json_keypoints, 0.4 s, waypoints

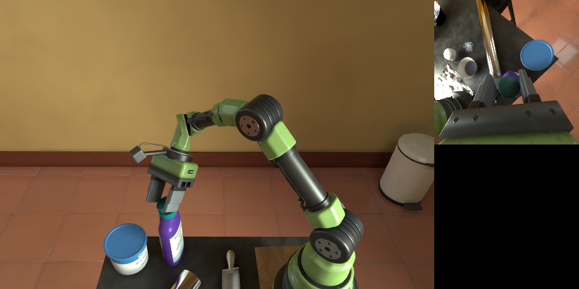R 339 -122 222, 31 58 -75, 79 -60 -14, 44. Camera 218 352 799, 0 -76 -65, -100 0 0
{"arm": {"points": [302.6, -191.2, 312.6, 314.1, -102.2, 226.6, 364.8, -141.0, 217.4]}}

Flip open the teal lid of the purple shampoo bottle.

{"arm": {"points": [303.3, -191.2, 312.0, 308.1, -97.2, 227.3, 370.9, -146.0, 215.0]}}
